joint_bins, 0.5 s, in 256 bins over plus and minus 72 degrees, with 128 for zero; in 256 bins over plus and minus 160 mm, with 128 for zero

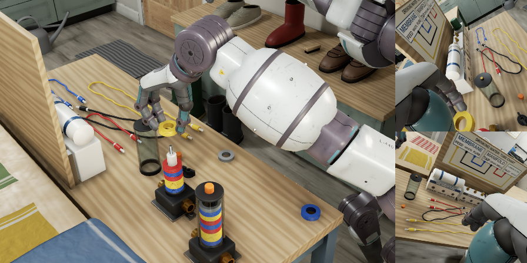R joints 149 86 -60 131 -83 108 -127, 450 -401 344, 0 0 -100, 99 -16 0, 119, tips 21 -14 152, 30 130 154, 6 130 155. L joints 127 25 -66 84 89 -79 0, 813 -54 240, 1 1 -100, -50 86 0, 35, tips 22 -28 153, 30 -84 154, 5 -83 155. Torso joints 315. Camera 1127 786 859, -34 -74 -59, -89 45 -5

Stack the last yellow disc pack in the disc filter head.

128 128 128 128 128 128 128 255 128 128 128 128 128 128 128 128 128 122 131 125 133 125 134 128 43 128 128 128 128 128 128 128 128 128 127
